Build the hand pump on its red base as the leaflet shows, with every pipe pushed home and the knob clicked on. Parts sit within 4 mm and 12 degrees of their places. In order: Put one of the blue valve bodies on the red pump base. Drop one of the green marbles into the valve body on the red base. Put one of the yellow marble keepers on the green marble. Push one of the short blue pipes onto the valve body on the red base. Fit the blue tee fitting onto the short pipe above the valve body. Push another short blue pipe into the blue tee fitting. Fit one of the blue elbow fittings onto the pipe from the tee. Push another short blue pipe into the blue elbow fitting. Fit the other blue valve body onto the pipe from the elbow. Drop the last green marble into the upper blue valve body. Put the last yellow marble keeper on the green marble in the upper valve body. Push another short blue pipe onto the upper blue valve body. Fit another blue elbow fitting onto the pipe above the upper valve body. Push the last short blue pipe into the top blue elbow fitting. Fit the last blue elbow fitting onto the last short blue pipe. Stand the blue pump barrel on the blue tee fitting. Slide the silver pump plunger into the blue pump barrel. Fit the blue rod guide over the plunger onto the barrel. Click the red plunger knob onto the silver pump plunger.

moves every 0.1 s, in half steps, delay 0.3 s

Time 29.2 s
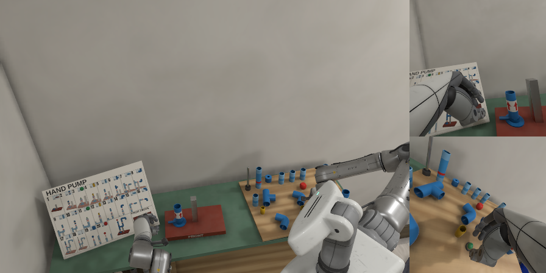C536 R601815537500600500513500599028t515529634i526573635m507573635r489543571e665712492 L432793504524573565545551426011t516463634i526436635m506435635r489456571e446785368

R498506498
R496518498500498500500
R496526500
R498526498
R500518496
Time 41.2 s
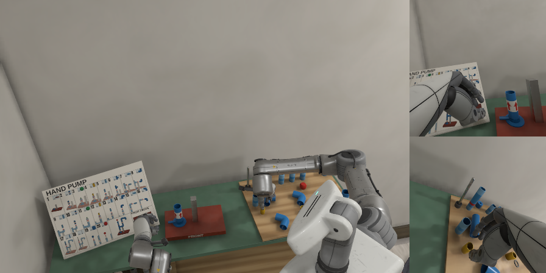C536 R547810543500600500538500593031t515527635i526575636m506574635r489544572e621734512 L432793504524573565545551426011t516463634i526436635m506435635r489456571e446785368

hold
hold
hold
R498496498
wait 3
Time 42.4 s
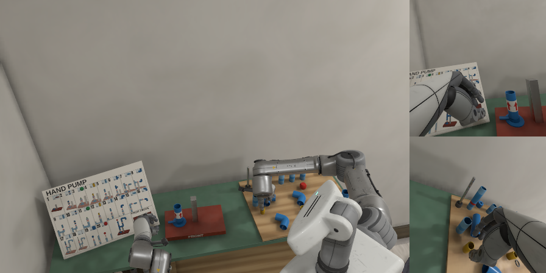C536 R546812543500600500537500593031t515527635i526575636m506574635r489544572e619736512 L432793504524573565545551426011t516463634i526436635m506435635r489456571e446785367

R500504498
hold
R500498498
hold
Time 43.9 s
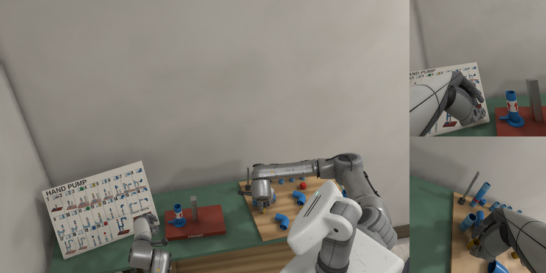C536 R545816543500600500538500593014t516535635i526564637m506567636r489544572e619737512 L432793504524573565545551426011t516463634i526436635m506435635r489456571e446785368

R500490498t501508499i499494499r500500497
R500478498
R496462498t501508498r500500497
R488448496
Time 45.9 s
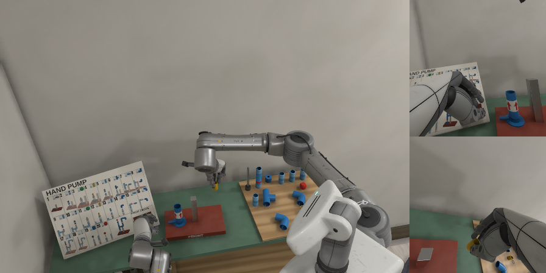C536 R491768536500600499540500592013t516536635i526564636m507567636r489545564e568710511 L432793504524573565545551426012t516463634i526436635m506435635r489456571e446785367

R398520487
R412550488
R438572490
R468578495
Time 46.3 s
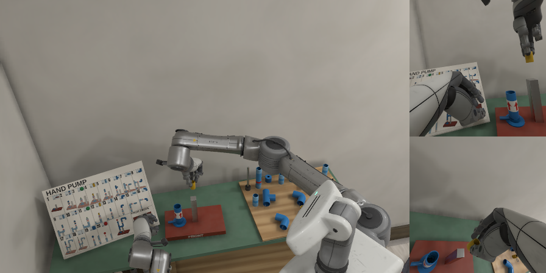C536 R465764533501600499541501591013t516536635i526564636m507567636r489545564e538708493 L432793504524572565545551426012t516463634i526436635m506435635r489456571e446785367

R490568498
R500550500t501508498m500496498r500500499
R506530500
R506514500
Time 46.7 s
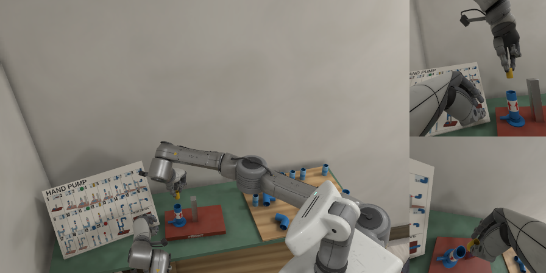C536 R453778531501600499541500591013t516536635i526564636m507567636r489545564e525715479 L431793504524572565545551426012t516463634i526436635m506435635r489456571e446785367

R506504498
hold
hold
hold
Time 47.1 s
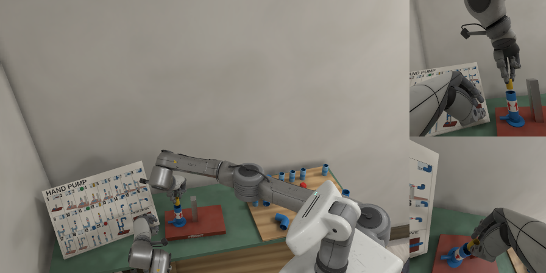C536 R452784531500600500541500591013t516536635i526564636m507566635r489545563e524717478 L432793504524572565545551426012t516463634i526436635m506435635r489456571e446785367

hold
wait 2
R506502496500500504500
R506508494498500506500
R508514496
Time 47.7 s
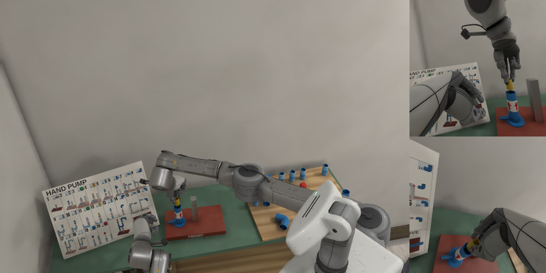C536 R452784531500600500540500591013t516536635i526564636m507566635r489545563e524718478 L432793504524572565545551426012t516463634i526436635m506435635r489456571e446785367

R508518498
R506520498
R506518498
R506516498
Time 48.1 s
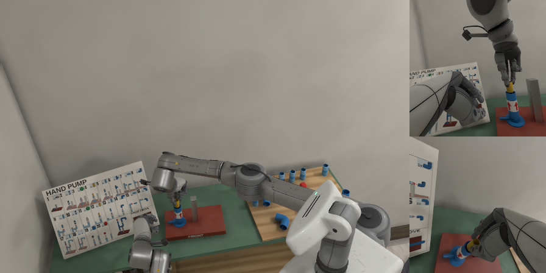C536 R452788531497600499540502591013t516536635i526564636m507566635r489545563e526720480 L432793504524572565545551426012t516463634i526436635m506435635r489456571e446785367

R506514496
R506510496
hold
hold
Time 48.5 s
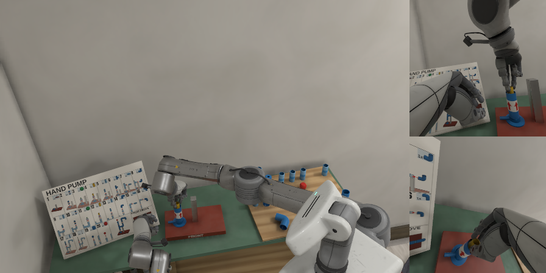C536 R452791531497600499540502591013t516536635i526564636m507566635r489545563e525721479 L432793504524572565545551426012t516463634i526436635m506435635r489456571e446785367

R506500498
hold
hold
Rt501506499i499496499m500497499
Rt500502500i500499500m500499500
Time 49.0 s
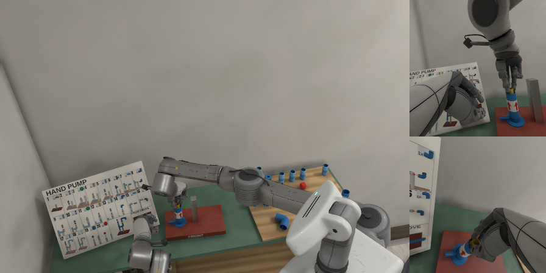C536 R452792531497600499540502591013t516536635i526564636m507566635r489545563e524722478 L432793504524572565545551426012t516463634i526436635m506435635r489456571e446785367

Rt500500499i500501500m500501500
Rt500500499
Rt500500499i500502500m500501500
Rt500499500i500502500m500501500
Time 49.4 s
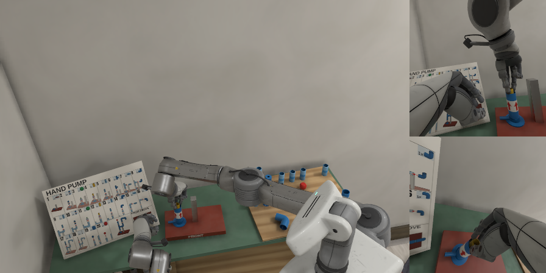C536 R452792531497600499540502591014t516535635i526564636m507566635r489545563e524722478 L432793504524572565545551426012t516463634i526436635m506435635r489456571e446785367

Rt500497500i500504500m500503500
Rt499494500i500510500m500507500r500499502
Rt499493500i500514500m500509500r500499505
Rt499496500i500509499m500508500r500499506
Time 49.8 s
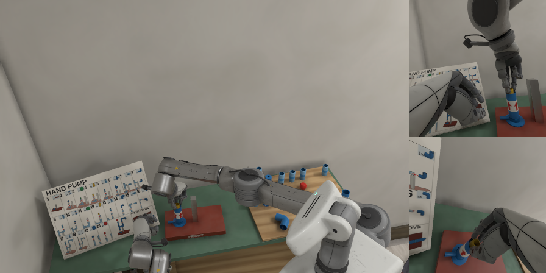C536 R452792531497600499540502591017t516533635i526565636m507568635r489545563e524722478 L432793504524572565545551426012t516463634i526436635m506435635r489456571e446785367

Ri500502500r500500505
Ri500498500m500499500r500500503
hold
Ri500498500m500497500r500500501
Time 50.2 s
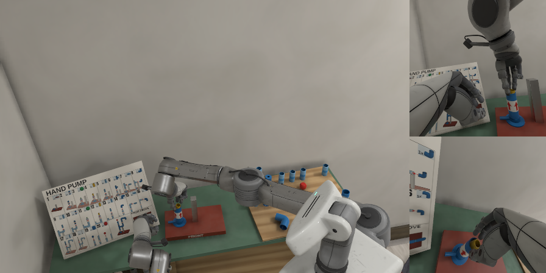C536 R452793531497600499540502591033t515527635i526577636m507576635r490544568e524722478 L432793504524572565545551426012t516463634i526436635m506435635r489456571e446785367

hold
hold
hold
R506480496t500499500i500501500m500501500
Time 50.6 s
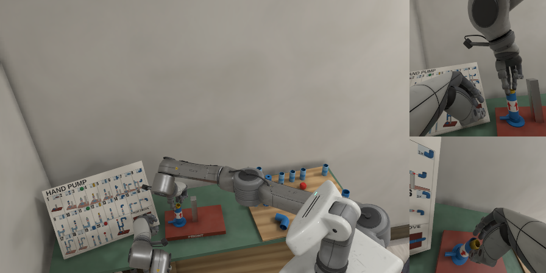C536 R452793531497600499540502591031t515527635i526574636m507574635r489544571e524722478 L432793504524572565545551426012t516463634i526436635m506435635r489456571e446785367

R508460498t499497500i500504500m500504500
R518440500
R532432505
R558430514e562478568
R581436520e584480578
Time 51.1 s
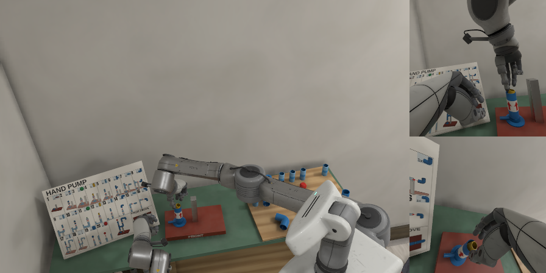C536 R453788531497600499540502591035t514525635i526576636m507576635r489544571e526720480 L432793504524572565545551426012t516463634i526436635m506435635r489456571e446785367

R599450527498500498500
R607462529
R609474529
R609482529498498498500
